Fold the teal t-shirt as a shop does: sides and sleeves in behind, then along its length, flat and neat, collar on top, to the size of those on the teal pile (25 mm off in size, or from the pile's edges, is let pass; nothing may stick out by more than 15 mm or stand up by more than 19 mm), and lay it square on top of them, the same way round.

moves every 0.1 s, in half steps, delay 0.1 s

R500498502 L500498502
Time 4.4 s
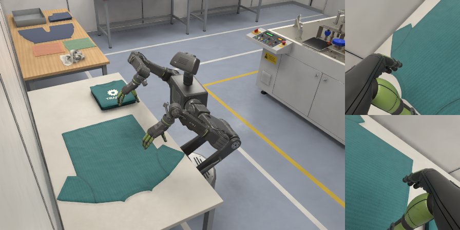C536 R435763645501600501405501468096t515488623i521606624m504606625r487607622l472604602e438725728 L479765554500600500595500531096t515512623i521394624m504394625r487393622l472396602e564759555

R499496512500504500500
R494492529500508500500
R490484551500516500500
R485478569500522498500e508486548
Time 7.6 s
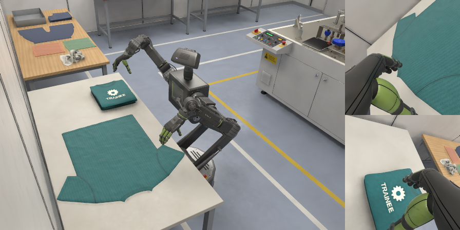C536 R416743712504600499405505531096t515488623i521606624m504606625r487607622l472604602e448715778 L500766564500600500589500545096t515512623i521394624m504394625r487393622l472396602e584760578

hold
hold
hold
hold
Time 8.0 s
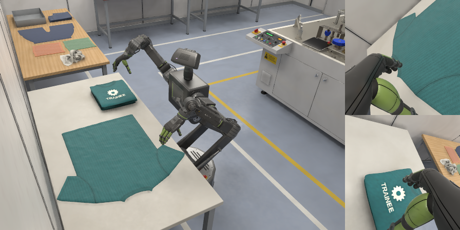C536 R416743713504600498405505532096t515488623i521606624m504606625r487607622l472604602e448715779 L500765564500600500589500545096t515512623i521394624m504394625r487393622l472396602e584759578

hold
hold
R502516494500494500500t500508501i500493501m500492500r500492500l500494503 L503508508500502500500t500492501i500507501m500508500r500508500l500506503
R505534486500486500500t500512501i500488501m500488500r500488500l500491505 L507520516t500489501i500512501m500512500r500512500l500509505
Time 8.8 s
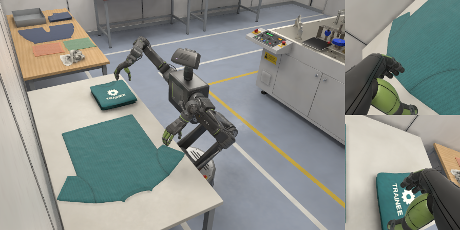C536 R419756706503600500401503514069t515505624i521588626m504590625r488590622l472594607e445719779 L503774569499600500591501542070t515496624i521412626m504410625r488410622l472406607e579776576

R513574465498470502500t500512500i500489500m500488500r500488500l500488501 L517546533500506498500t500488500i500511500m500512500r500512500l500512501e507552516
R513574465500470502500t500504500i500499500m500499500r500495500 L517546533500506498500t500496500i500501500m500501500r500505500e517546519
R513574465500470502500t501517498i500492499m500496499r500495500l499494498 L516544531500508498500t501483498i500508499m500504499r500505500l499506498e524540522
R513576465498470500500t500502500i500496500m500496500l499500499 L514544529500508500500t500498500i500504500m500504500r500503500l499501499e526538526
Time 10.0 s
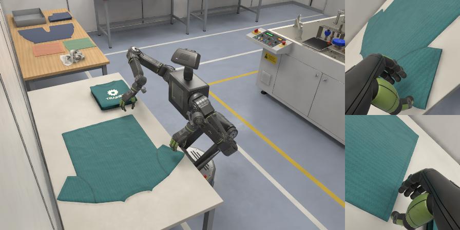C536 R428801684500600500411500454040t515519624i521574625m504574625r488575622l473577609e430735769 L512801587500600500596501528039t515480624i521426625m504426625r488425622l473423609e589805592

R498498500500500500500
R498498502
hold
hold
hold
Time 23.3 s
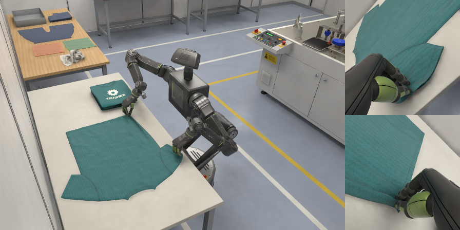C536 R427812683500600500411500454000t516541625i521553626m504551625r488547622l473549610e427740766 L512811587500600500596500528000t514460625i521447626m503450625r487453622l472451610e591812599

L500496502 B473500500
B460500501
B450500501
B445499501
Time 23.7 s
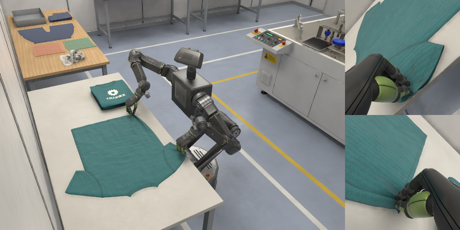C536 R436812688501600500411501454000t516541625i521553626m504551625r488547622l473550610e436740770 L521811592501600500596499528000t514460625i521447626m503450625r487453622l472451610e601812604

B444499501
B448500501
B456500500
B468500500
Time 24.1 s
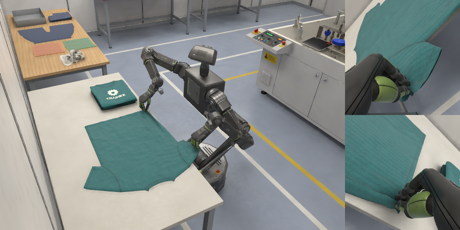C536 R458812699500600500412500453000t516541625i521553627m504551625r488547622l473549610e457740781 L543811604500600500596500528000t514459625i521447626m503450625r487453622l472451610e622812615

L494500498500500498500 B482500501
hold
hold
hold
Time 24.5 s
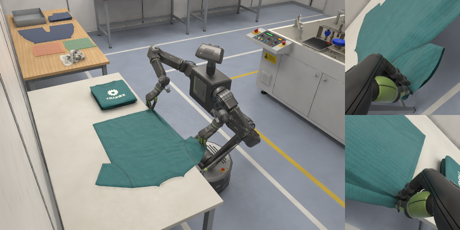C536 R467812703500600500412500453000t516541625i521553627m504551625r488547622l473549610e466740785 L552811608500600500596500528000t514459625i521447626m503450625r487453622l472451610e631811619

hold
hold
hold
hold
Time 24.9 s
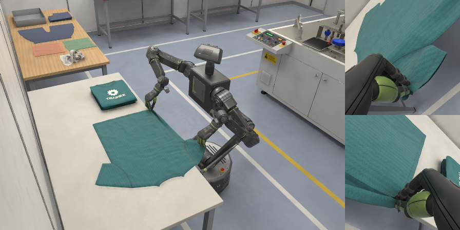C536 R466812703500600500412500453000t516541625i521553627m504551625r488547622l473549610e465740785 L551811607501600500596499528000t514459625i521447626m503450625r487453622l472451610e630811619

hold
hold
hold
hold
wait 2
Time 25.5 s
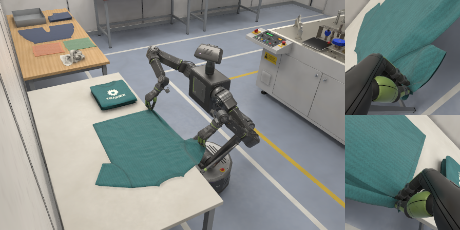C536 R466812703500600500412500453000t516541625i521553627m504551625r488547622l473549610e465740785 L551811607501600500596499528000t514459625i521447626m503450625r487453622l472451610e631811619

hold
L498496502
R498496500500500498500 L498486500500498500500
R498492500502500496500 L496474498500496500500
R496488500504500494500 L490462497500496500500
R494486498504500494500 L483452493500494498500
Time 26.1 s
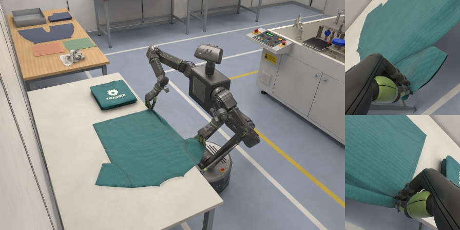C536 R466811703502600501412503453000t516541625i521553627m504551625r488547622l473549610e466739786 L551807607501600500595499530000t514459625i521447626m503450625r487453622l472451610e630809617

R492486499504500494500 L477448492502494498500
R490486497502500494500 L473450490502496498500
R490486497502500494500 L471452488500496500500
R490486497502500496500 L469454488500494500500
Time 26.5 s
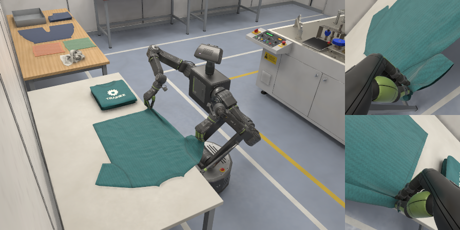C536 R464808702507600503412508453000t516541625i521553627m504551625r488547622l473549610e466738786 L546797605502600501594497533000t514459625i521447626m503450625r487453622l472451610e626797607

R490486497504500496500 L467456486
R488488497504500494500 L463458485500496498500
R488488497 L463460485500496498500
R488490499502500496500 L461462485500496500500
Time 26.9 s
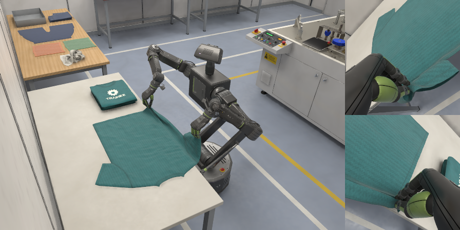C536 R462805701511599506412512454000t516541625i521553627m504551625r488547622l473549610e467737785 L538788601504600502593496537000t514459625i521447626m503450625r487453622l472451610e624780600

R488490497502500496500 L459464485500496500500
R488490497502500494500 L459466483500496500500
R486492497504500494500 L459468483500496500500
R486492497504500496500 L457470483500496500500
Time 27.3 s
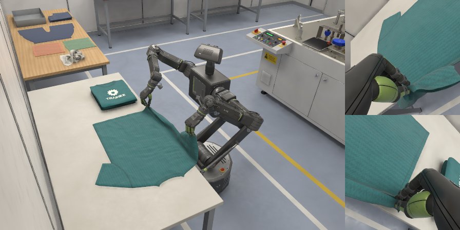C536 R460803700515599507413516454000t516541625i521553627m504551625r488547622l473549610e466737784 L530781597505600502592495540000t514459625i521447626m503450625r487453622l472451610e621760598

R486492495502500496500 L454474481500496500500
R486492495502500496500 L454476481500494500500
R486494497504500494500 L454480481500494498500
R486496497504500494500 L452482480500494498500
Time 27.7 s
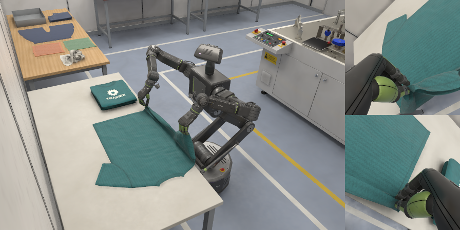C536 R457802699518598510413520454000t516541625i521553627m504551625r488547622l473549610e466736783 L520776592506600503590494543000t514459625i521447626m503450625r487453622l472451610e615743599

R484498495504500494500 L450488480500494498500e452460504
R486498495503500492500 L450496480502494500500
R486500495503500492500 L452504480502494500500
R486502495504500494500 L452508480500494498500
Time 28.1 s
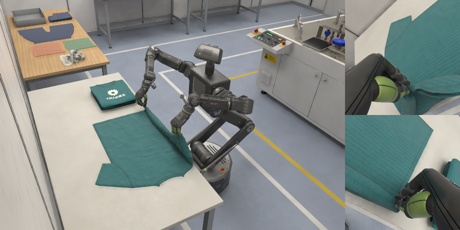C536 R453802697524596512415527455000t516541625i521553627m504551625r488547622l473549610e465737780 L509775587507600504588491547000t514459625i521447626m503450625r487453622l472451610e604734599

R486502497502500496500 L452512482500494498500
R486504497502500496500 L454516481500494500500
R488504497502500494500 L456520481500496500500
R488504497502500494500 L458522481498496500500
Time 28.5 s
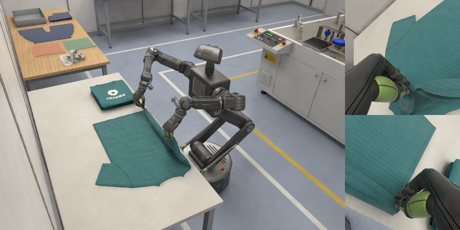C536 R450803696528595515416532456000t516541625i521553627m504551625r488547622l473549610e464738777 L498779582509599505585490551000t514459625i521447626m503450625r487453622l472451610e593729600

R488504495502500496500 L459524483498494500500
R490506497504500496500e499498484 L459526483500494498500
R490508497504500496500 L461528483
R488508497502500496500 L463530485500496500500
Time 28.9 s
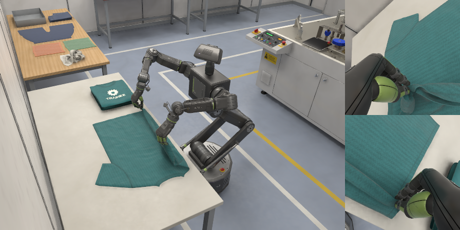C536 R448804695531593517417536457000t516541625i521553627m504551625r488547622l473549610e464739774 L489785577510599505583489554000t514459625i521447626m503450625r487453622l472451610e582729601

R490508497502500496500 L465534485500496500500
R490508499502500496500 L467534486500496498500
R490508499502500496500 L469536486500494498500
R490510499504500494500 L469538486
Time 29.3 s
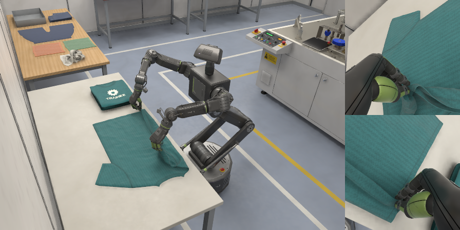C536 R445806694535592518419539457000t516541625i521553627m504551625r488547622l473549610e463741772 L481793573511599506582487556000t514459625i521447626m503450625r487453622l472451610e572731601

R492510497504500494500 L471542488498496500500
R494510498502500496500 L475544490500494498500
R494510500502500494500 L479544492500494498500
R496510500504500494500 L481544493500494498500
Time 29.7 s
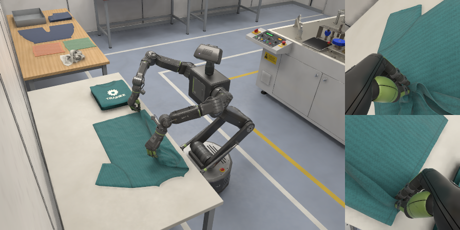C536 R444809693539590520420544458000t516541625i521553627m504551625r488547622l473549610e462743769 L475803570513599507579486560000t514459625i521447626m503450625r487453622l472451610e562736602

R496508500504500494500 L490538495500494498500
R498506500 L496526498500496500500
R502502500502500498500 L500512500498498500500
R502498502 L500502502498498500500
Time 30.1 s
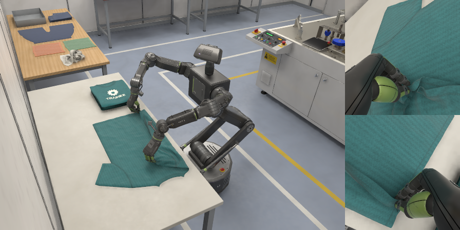C536 R443811692542588522422548459000t516541625i521553627m504551625r488547622l473549610e462745767 L473811569513599507577485562000t514459625i521447626m503450625r487453622l472451610e557740602

hold
hold
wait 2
L502496504
R502498502 L504496504
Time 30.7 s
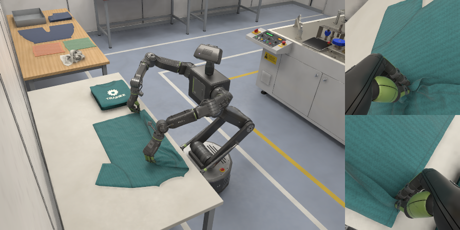C536 R443811692542588522422548459000t516541625i521553627m504551625r488547622l473549610e462745766 L473811569513599507576485563000t514459625i521447626m503450625r487453622l472451610e557740602

hold
hold
hold
R502498502498500502500t504536479i497476488m500492495r500502500l499501500 Lt506461478i498523489m502508495r500498500l500498500
R500498502t501516492i499492496m500503499r499511501l498508501 L500498500t503482491i500504498m501497499r499489501l499493501
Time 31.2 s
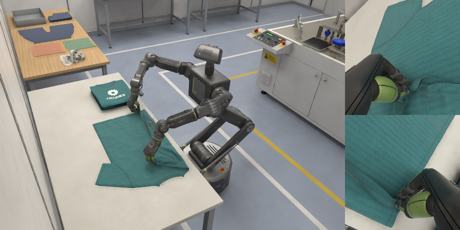C536 R443811692542588522422548459000t516541625i521554627m504551625r488547622l473550610e462745766 L473811569513599507577486563000t514459625i521447626m503450625r487453622l472451610e557740602

R500498502496500504500t499490500i499511499m500516501r499521500l499520500 L500500500500500502500t501509499i500489500m501488500r499480500l499482501
R500498500495500508500t499480501i499516500m501515501r500524501l500520500 L498500500t500520500i500483500m500484500r500479500l500480500
R498498500495500510500t499477501i499518499m501517501r501513499l501512499 L498498500498500502500t500524500i499480499m500484500l501486499
R498498500495500510500t500486500i500510499m500509500r501505499l501507499 L498498500496500504500t500514501i500490499m500489501r501494499l501493499
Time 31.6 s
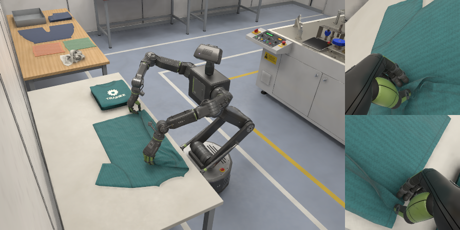C536 R443811692538590520420543458021t515530625i521566626m504566625r487570623l472569610e462744768 L473811569512599507577486563020t515470624i521434626m504436625r487432622l471432610e557740602

R496500498491500515500t500496500i500502499m500504500 L496498498496500506500t500504500l501496499
R494500498489500519500 L494498494497500508500t500499500
R490498497488500523500t500501500m500499500 L489500493495500508500i500501500r500499500
R488498495488502527500 L485500491495500510500
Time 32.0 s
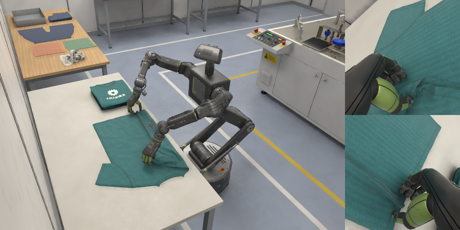C536 R441812691527595514416530455035t515522625i521571625m504572625r488572622l472573609e462744771 L471811567507600504577492563035t515478624i521428625m504428626r488429621l472426609e558740602

R486500495488502525500 L483498491495500510500
R483500493488500523500 L483498489495500510500
R483498491490500521500e500498504 L481498489495500508500
R483498491491500517500e500498500 L481498487496500506500
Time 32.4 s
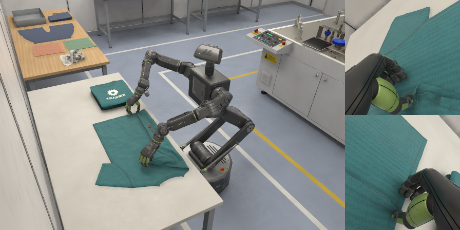C536 R436812689509600504412510454034t515522624i521571625m504571625r488572622l472573609e462743774 L467812565500600500578500563035t515478624i521428625m504428626r488428621l472426609e557742602

R481498491491500517500e500500498 L479498488496500506500e479508508
R479498492491500515500 L479498490496500506500e473500514
R477498492493500513500 L485496493e481498513
R479498492495500510500 L494494498
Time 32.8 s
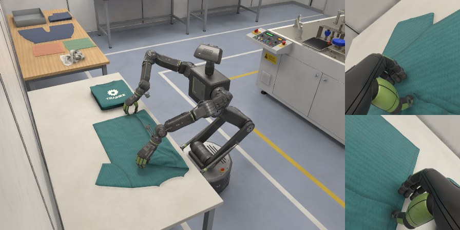C536 R431812686497600498411496454034t515522624i521571625m504571625r488572622l472573609e462743774 L462812562496600498578505563035t515478624i521428625m504428626r488428621l472426609e553743603

R490498495496500506500 L502496502500500502500
hold
R500498502
hold
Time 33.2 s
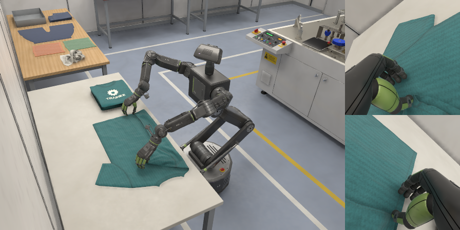C536 R429812685493600496412492454034t515522624i521571625m504571625r488572622l472573609e462744773 L462812561495600498578505563035t515478624i521428625m504428626r488428621l472426609e552742604

hold
L500498502
hold
R496498498500500502500 L496496498494502506500
R490496495500500504500 L487496493489504517500
R485496493 L483496489488504523500
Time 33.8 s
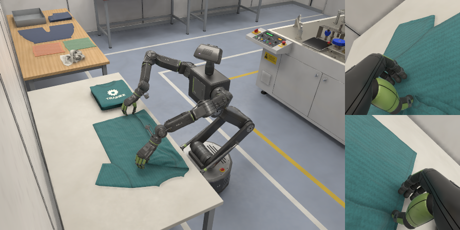C536 R428812685493600496412492454034t515522624i521571625m504571625r488572622l472573609e462744773 L461812561493600496578508562035t515478624i521428625m504428626r488428621l472426609e552742604

R483496493500500502500 L483496489486504523500
R483496493498500502500 L485494493487502519500e496498502
R486494495 L488492497491502513500e500506498
R486492495 L492490497495502510500
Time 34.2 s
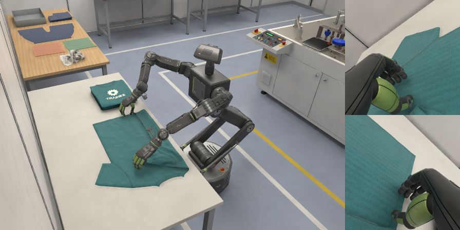C536 R425812683491600496412490454034t515522624i521571625m504571625r488572622l472573609e462744771 L457811558477597487577526558035t515478624i521428625m504428626r488428621l472426609e553741604

R486488495 L494488496
R486482495 L494482496498500504500
R486474495 L494474498496500504500e502502498
R486466497 L496468500496500504500e510504493
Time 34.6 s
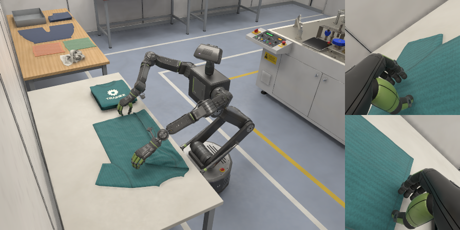C536 R421809681491599496412490454034t515522624i521571625m504571625r488572622l472573609e462744769 L454809557472595485576531557035t515478624i521428625m504428626r488428621l472426609e553742604

R488462499 L498464500e510502495
R488458497 L498460500500500502500
R488456497 L498456502
R492466501 L500468502
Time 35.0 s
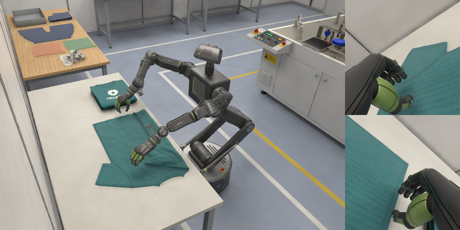C536 R418802680491599495412490454034t515522624i521571625m504571625r488572622l472573609e463742768 L453802556470594484576534556035t515478624i521428625m504428626r488428621l472426609e555741603

R498484502 L502484502
hold
hold
hold
B504500500
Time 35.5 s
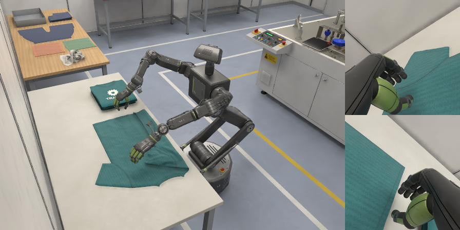C536 R417798680491599495412490454034t515522624i521571625m504571625r488572622l472573609e463740768 L453798556470594484576534556035t515478624i521428625m504428626r488428621l472426609e556740603

B512499500
B522497500
B531496499
B540495499
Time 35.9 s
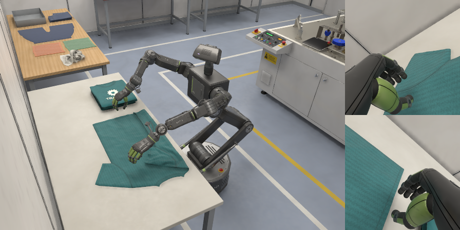C536 R413797678490599495412489454034t515522624i521571625m504571625r488572622l472573609e458740766 L449797555470594484575534556035t515478624i521428625m504428626r488428621l472426609e551740601

B547495499
B551494500
B554494499
B555493499
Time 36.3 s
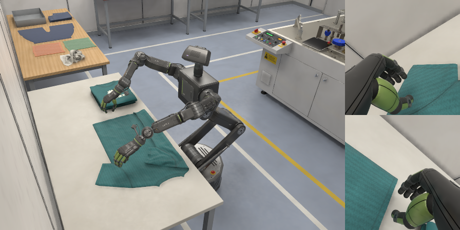C536 R393798671491599495412490454034t515522624i521571625m504571625r488572622l472573609e440740759 L429798548470594484576534556035t515478624i521428625m504428626r488428621l472426609e532740594

B553494499
R502496504 B550494499
B545495499
B539495500
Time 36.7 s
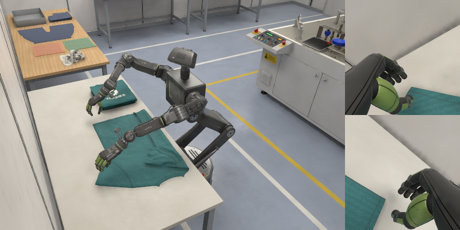C536 R371798663491599496412490455034t515522624i521571625m504571625r488572622l472573609e418740751 L406798540470594484576534556035t515478624i521428625m504428626r488428621l472426609e510740586

B531496500
B521498500
B510499499
hold
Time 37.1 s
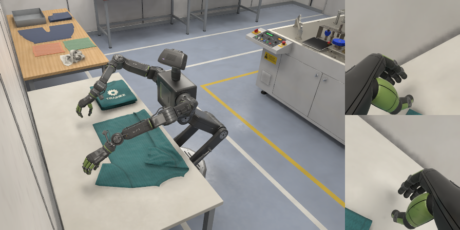C536 R357798658491600496411490455034t515522624i521571625m504571625r488572622l472573609e405740747 L393798535470594484576533556035t515478624i521428625m504428626r488428621l472426609e497740581

hold
hold
hold
hold
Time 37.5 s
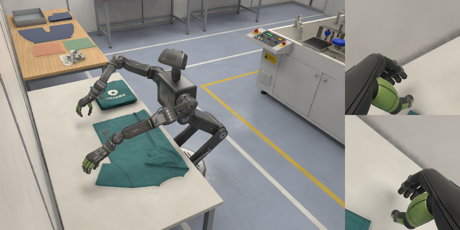C536 R358797659490599495412489455034t515522624i521571625m504571625r488572622l472573609e404740747 L393797535470594484576534556035t515478624i521428625m504428626r488428621l472426609e496740581

hold
hold
hold
hold
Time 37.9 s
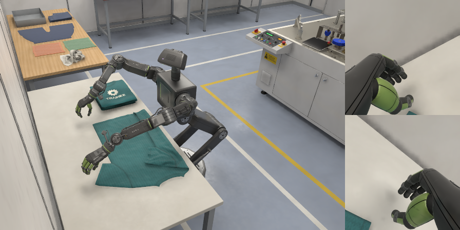C536 R357798658491599495411490455034t515522624i521571625m504571625r488572622l472573609e404740746 L392798535470594484576534556035t515478624i521428625m504428626r488428621l472426609e496740581

R502500502t500499500i500502500m500502500r500502500l500502500 L502498502t500501500i500499500m500499499r500499500l500499500
R512506501t500498500 L510504501502500494500t500502500i500498500r500498500l500498500
R526514502502500498500l500502500 L518512503505502488500m500499500
R542522503502500496500 L530522502509504483500
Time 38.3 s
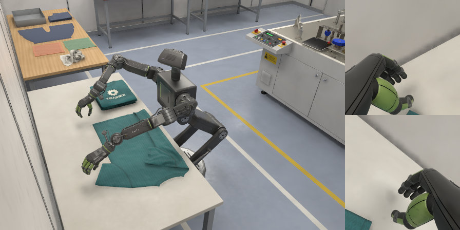C536 R358799658491599495411490455036t515521624i521573625m504573625r488573622l472575609e404740747 L393798535472595485577532556036t515479624i521428625m504428625r488427621l472425609e496740580

R554528502502498494500 L538528501512504479500
R558532504504498494500 L540530501512504475500
R556530504504500494500 L538530503512504475500e494508500
R546524503 L530524502511504481500e488500505
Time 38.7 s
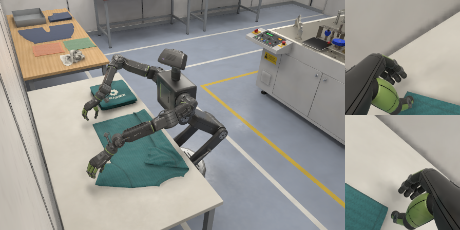C536 R369805659495600497412494454038t515520624i521573625m504573625r488574622l472576609e404741747 L401805535486599493581515556038t515480624i521427625m504427625r488426621l472424609e498744578

R532518502500500496500 L520514502507504485500e486500507
R518510503 L512506503e492502503
hold
hold
